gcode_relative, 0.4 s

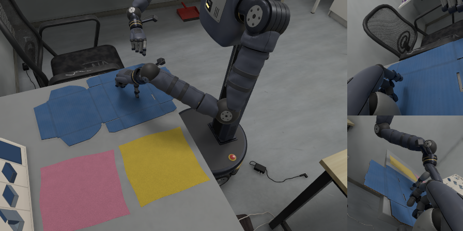R 342 -198 829, 7 50 -86, 12 86 50, 21, tips 17 22 106, 17 73 107, 6 43 74, -10 40 66, -22 39 60. L 472 -20 825, 11 -17 -98, -54 81 -20, 72, tips 12 13 122, 15 -105 124, 6 -44 74, -10 -40 66, -21 -39 59. Base. Camera 621 798 1633, -27 -58 -77, -93 36 6

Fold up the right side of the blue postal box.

T1 G91 G1 X0.0 Y0.0 Z0.0 A0.0 B0.0 C0.0 S21.3
T2 G91 G1 X-21.1 Y-6.5 Z0.7 A0.0 B0.0 C0.0 S71.1
T2 M100 (thumb) 2.1 -0.5 0.0
